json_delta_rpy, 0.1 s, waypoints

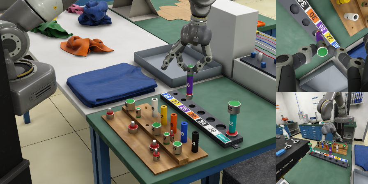R 617 -356 201, -3 11 -99, -28 95 11, 18, tips 0 -22 174, 30 98 175, 0 20 177, -30 98 175. Base. Camera -796 -890 879, 78 42 -46, 47 -88 -2

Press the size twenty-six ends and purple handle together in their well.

{"arm": {"position": {"x": 11.5, "y": -2.9, "z": -8.9}, "rotation": {"roll": -0.5, "pitch": -0.5, "yaw": 0.3}, "grip": 0.02, "thumb": {"thumb_x": 0.0, "thumb_y": 35.7, "thumb_z": -19.2}, "index": {"index_x": 0.0, "index_y": -0.1, "index_z": 0.0}, "middle": {"middle_x": 0.0, "middle_y": -55.2, "middle_z": -37.4}, "ring": {"ring_x": 0.0, "ring_y": -0.1, "ring_z": 0.1}}, "base": {"forward": 0.4, "left": 0.0, "turn_left": 0.0}}
